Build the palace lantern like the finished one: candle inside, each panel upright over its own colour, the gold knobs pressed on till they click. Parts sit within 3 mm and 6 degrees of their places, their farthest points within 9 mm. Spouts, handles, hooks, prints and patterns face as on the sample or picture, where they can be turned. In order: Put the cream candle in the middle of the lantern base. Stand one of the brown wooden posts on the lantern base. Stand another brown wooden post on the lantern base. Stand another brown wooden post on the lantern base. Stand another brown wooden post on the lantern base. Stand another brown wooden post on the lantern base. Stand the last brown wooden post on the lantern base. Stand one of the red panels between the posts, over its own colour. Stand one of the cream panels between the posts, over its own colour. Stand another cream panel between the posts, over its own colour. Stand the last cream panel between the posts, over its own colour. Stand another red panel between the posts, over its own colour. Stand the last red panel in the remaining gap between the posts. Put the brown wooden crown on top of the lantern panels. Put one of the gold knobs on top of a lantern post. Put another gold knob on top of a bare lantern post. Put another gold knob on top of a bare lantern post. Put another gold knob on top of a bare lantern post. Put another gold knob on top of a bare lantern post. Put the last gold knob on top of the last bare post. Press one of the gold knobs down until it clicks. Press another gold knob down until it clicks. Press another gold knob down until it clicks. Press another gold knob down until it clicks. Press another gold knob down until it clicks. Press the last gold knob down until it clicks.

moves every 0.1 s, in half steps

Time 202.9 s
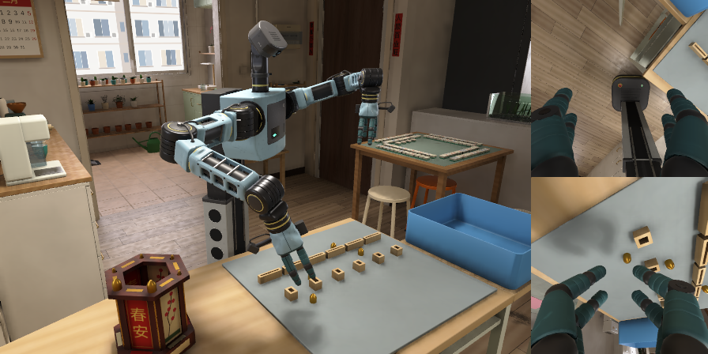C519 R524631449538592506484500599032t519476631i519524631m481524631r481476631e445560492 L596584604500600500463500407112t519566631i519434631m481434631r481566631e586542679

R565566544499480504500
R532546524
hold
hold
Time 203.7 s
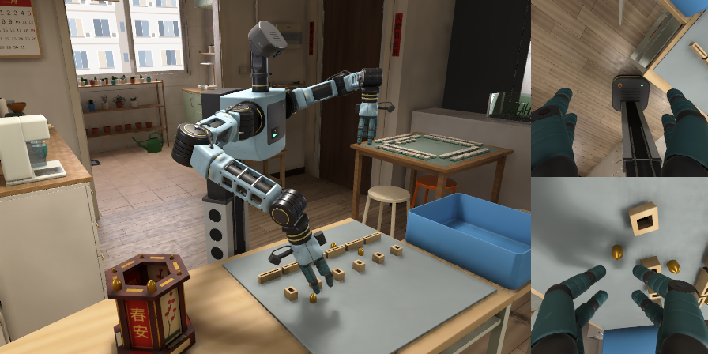C519 R533640455536593509475500597032t519476631i519524631m481524631r481476631e453561489 L596584604500600500463500407112t519566631i519434631m481434631r481566631e586542679

R497522497
R498532499
R498534499
R500530500
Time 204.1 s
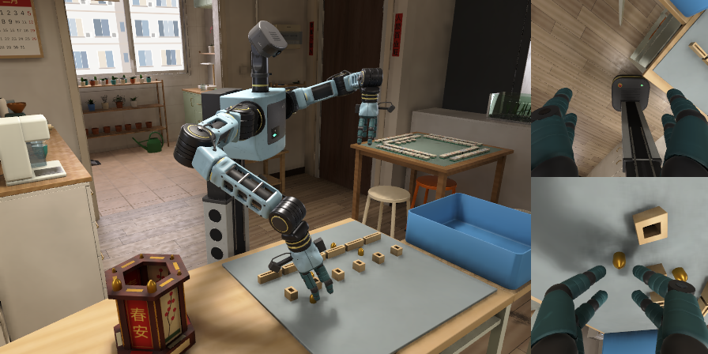C519 R532645454536593509475500597032t519476631i519524631m481524631r481476631e455561488 L596584604500600500463500407112t519566631i519434631m481434631r481566631e586542679

R499524502
hold
hold
R497500503
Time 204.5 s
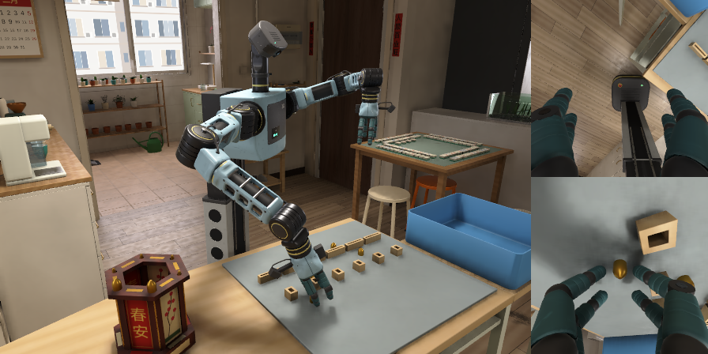C519 R532649454536593509475500597032t519476631i519524631m481524631r481476631e456562487 L596584604500600500463500407112t519566631i519434631m481434631r481566631e586542679

hold
hold
R499500502t500505500i500494500m500494500r500506500
Rt500503500i500498500m500498500r500502500
Rt500504499i500493498m500493498r500507498
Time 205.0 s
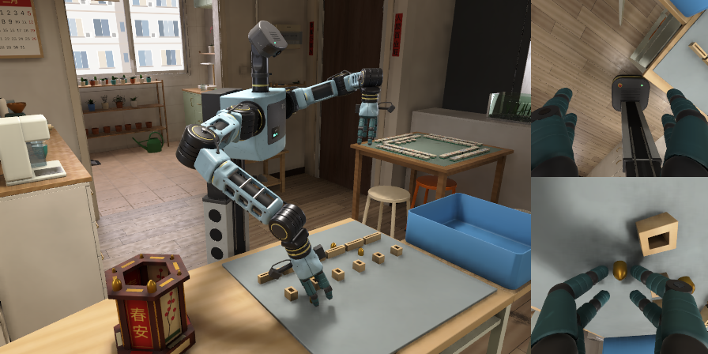C519 R532649454536593509475500597026t519479631i519521631m481521631r481479631e456562487 L596584604500600500463500407112t519566631i519434631m481434631r481566631e586542679

Rt500504500i500495500m500495500r500505500
hold
Rt500503501i500497501r500503501
Rt500504501i500496501m500497501r500504501
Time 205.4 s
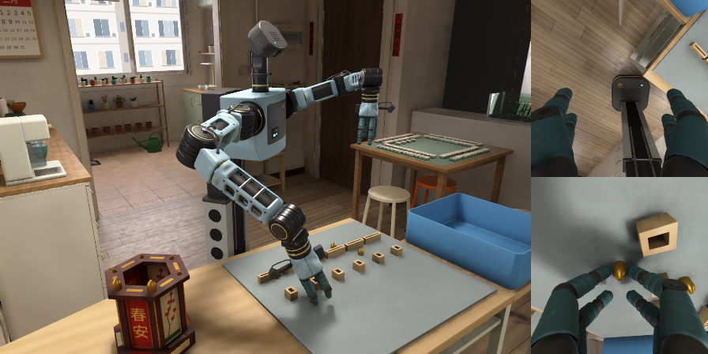C519 R532649454536593509475500597017t519483631i519516631m481517631r481484631e456562487 L596584604500600500463500407112t519566631i519434631m481434631r481566631e586542679

Rt500504500i500496500m500496500r500504500
Rt500502499i500496499m500496499r500504499
R497494503t500505497i500491496m500492497r500508496
R487474500500502500500t500505497i500490495m500492496r500508496
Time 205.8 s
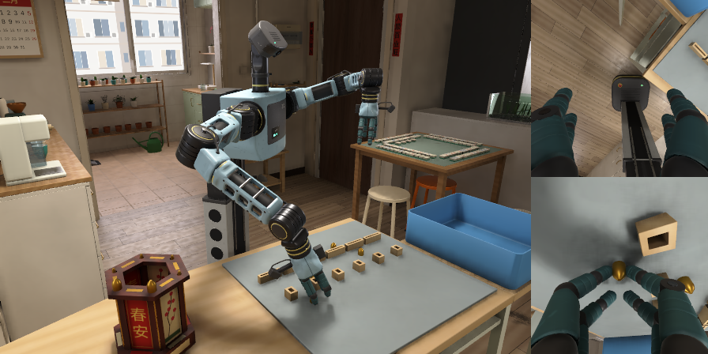C519 R532649454536593509475500597013t519485630i519514631m481511630r481490630e456562487 L596584604500600500463500407112t519566631i519434631m481434631r481566631e586542679

R473450495500506500500t500507498i500489496m500492497r500508497
R439430485501512498500i500490497
R407420477501520498500i500491497m500498500e416494544
R382420469501526498500e408498553 Le498494499
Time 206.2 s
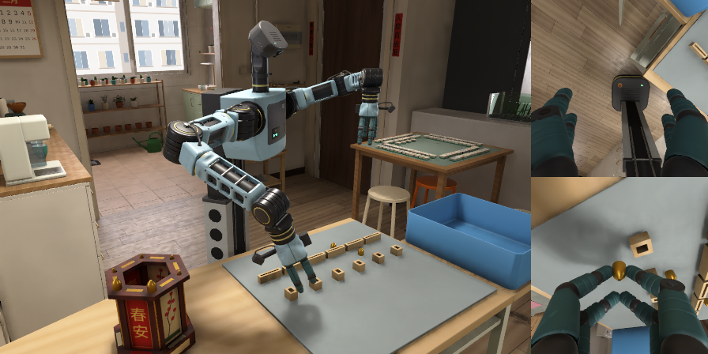C519 R521637450538593506484500599013t519485631i519514631m481507628r481494628e446560492 L596584604500600500463500407112t519566631i519434631m481434631r481566631e586542679

R372424465500532500500e411498559
R368428464500536500500e421494559
R368428464500538500500e431492560
R366428463500540500500e439492556
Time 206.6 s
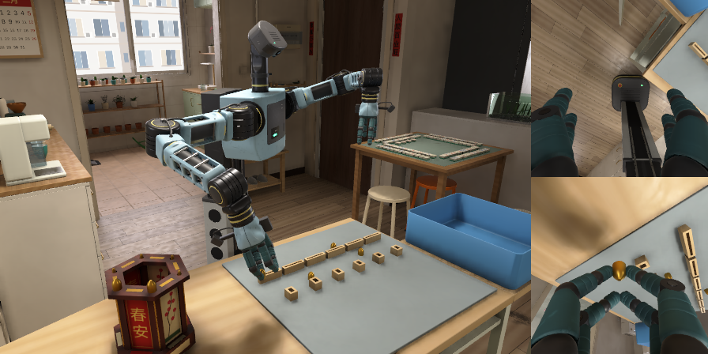C519 R498624443538592497506501600013t519486631i519514631m481508629r481494628e431559503 L596584604500600500463500407112t519566631i519434631m481434631r481566631e586541679

R366426463500540500500
R366428463502542501500
R366428463502542501500
R366428463500542500500e475488536
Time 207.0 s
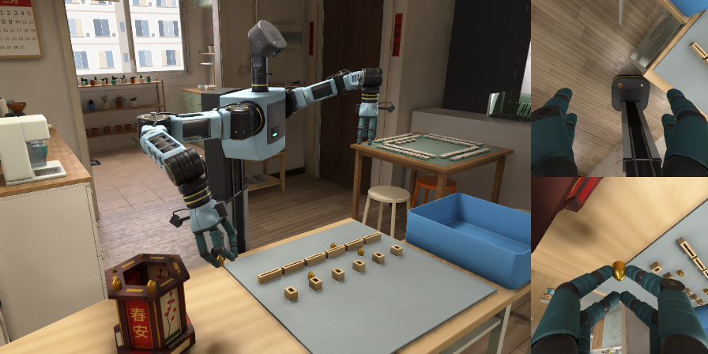C519 R474611436536593488531500595013t519486631i519514631m481508629r481494628e423557512 L596584604500600500463500407112t519566631i519434631m481434631r481566631e586541679

R366426463500542500500e482486527
R366426463500542500500e490486515
R366428463500540500500
R363432463500538500500
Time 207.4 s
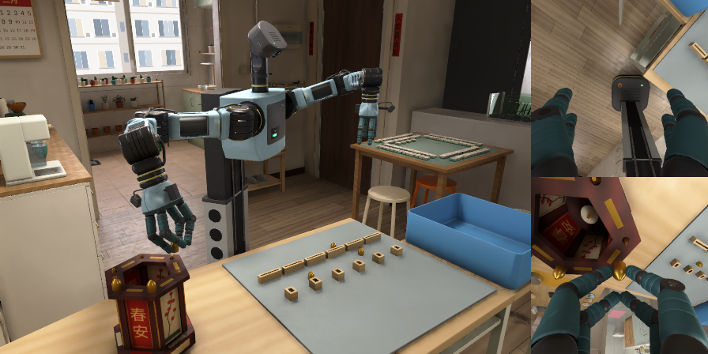C519 R450599429533592480553500585013t519486631i519514631m481508629r481494628e421554516 L596584604500600500463500407112t519566631i519434631m481434631r481566631e586541679

R362442462500538500500
R363468460499534502500
R372502463499530502500
R405538473499522502500
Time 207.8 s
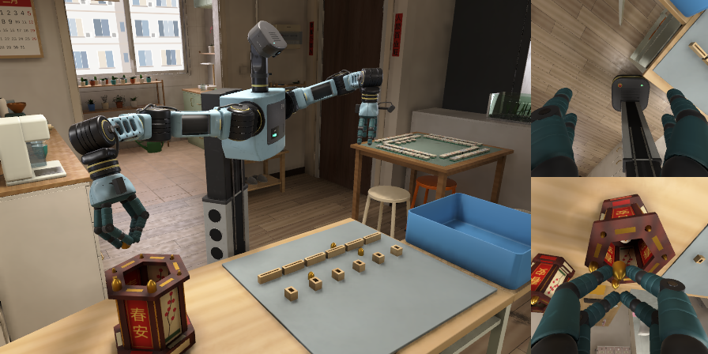C519 R427595422528592474569499572013t519486631i519514631m481508629r481494628e423552513 L596584604500600500463500407112t519566631i519434631m481434631r481566631e586541679

R443560484
R475548495
R492524501
R497504503499502502500
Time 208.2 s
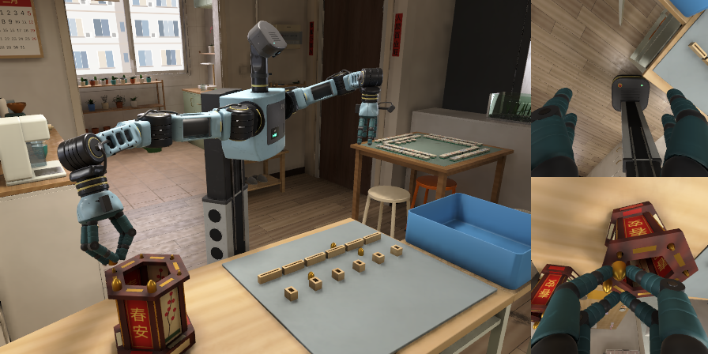C519 R422602421527592473571500570013t519486631i519514631m481508629r481494628e424555510 L596584604500600500463500407112t519566631i519434631m481434631r481566631e586541679

hold
hold
R497504503
R498510506
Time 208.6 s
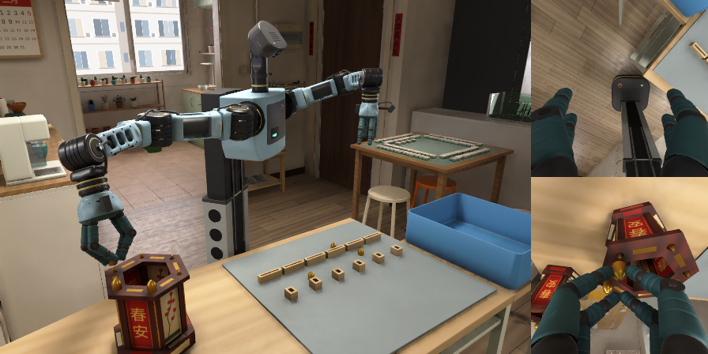C519 R422603421527592473572500570013t519486631i519514631m481508629r481494628e424555511 L596584604500600500463500407112t519566631i519434631m481434631r481566631e586541679

R498512506
R499512504
R499512504
R500514503
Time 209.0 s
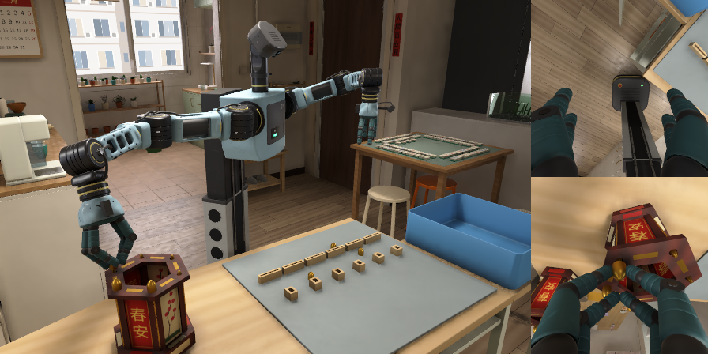C519 R422605421526592473572500570013t519486631i519514631m481508629r481494628e424556511 L596584604500600500463500407112t519566631i519434631m481434631r481566631e586541679

R500512503
R500508503
hold
hold
